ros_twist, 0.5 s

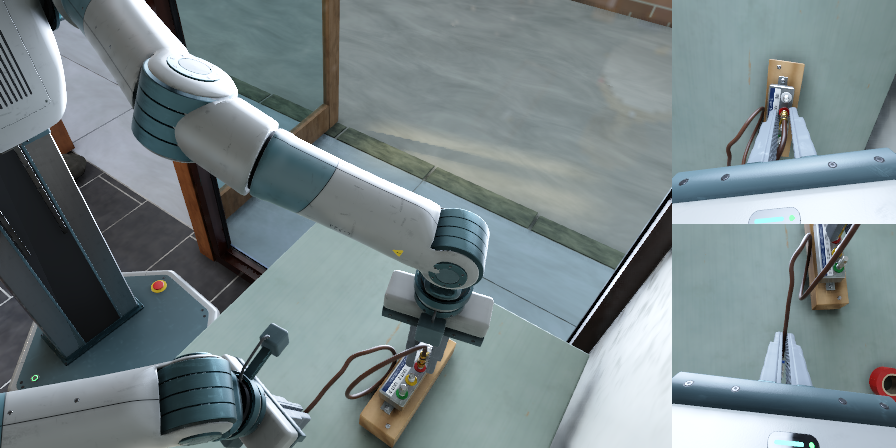R 710 42 858, 5 42 -91, 99 -12 0, 6. L 797 220 879, 0 0 -100, 94 35 0, 19. Camera 931 -133 1567, -44 51 -74, 75 66 1

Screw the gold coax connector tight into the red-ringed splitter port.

right_twist: {linear: {x: 0.000, y: 0.000, z: 0.000}, angular: {x: 0.00, y: 0.00, z: 0.00}}
right_gripper: {position: 0.000}
left_twist: {linear: {x: 0.001, y: -0.001, z: 0.001}, angular: {x: 0.01, y: 0.00, z: 0.60}}
left_gripper: {position: 0.003}
